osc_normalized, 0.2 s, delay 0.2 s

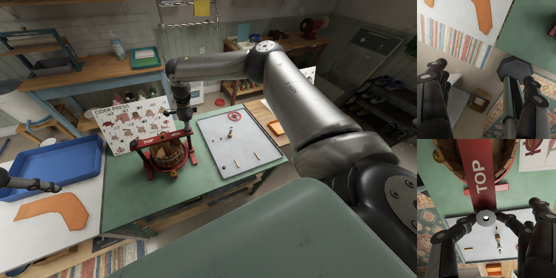R 633 -119 1048, 1 0 -100, 99 -11 1, 31, tips 0 -26 144, 23 78 145, 0 23 147, -23 77 145. L 405 388 1218, -6 20 -98, 24 -95 -21, 126, tips 0 76 145, 23 -74 147, 0 -74 147, -23 -74 147. Base. Head -24 52. Camera 139 -14 1594, 55 -26 -79, -41 -91 1

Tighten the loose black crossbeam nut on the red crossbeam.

[0.002, 0.006, 0.004, 0.004, -0.001, 0.695, 0.35, 0.000, -0.039, 0.005, 0.000, 0.050, -0.025, 0.000, 0.047, 0.002, 0.000, 0.050, -0.025, 0.000, 0.000, 0.000, 0.000, 0.000, 0.000, -1.00, 0.000, 0.000, 0.000, 0.000, 0.000, 0.000, 0.000, 0.000, 0.000, 0.000, 0.000, 0.000, 0.000, 0.000, 0.000, 0.000, 0.000]
